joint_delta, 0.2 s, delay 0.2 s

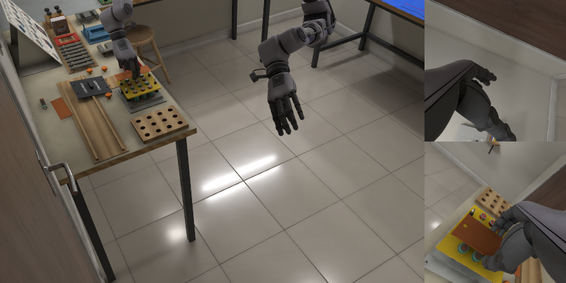R joints -57 47 118 66 -25 -55, 147 -350 908, 2 1 -100, 65 76 2, 45, tips 15 16 124, 23 76 125, 5 76 125, -12 42 56, -28 40 51. L joints -10 20 122 159 57 -169, 480 332 1079, 34 53 -78, -92 2 -39, 96, tips 15 12 123, 26 -105 124, 5 -106 125, -16 -106 122, -40 -102 103. Torso joints 659. Base. Camera 1303 415 1778, -68 -25 -69, -33 94 -2

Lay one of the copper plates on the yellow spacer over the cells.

R499488494507496481485t501512498i499494499m500494498r500500500l500500500 L500499500499500500500 B500500500
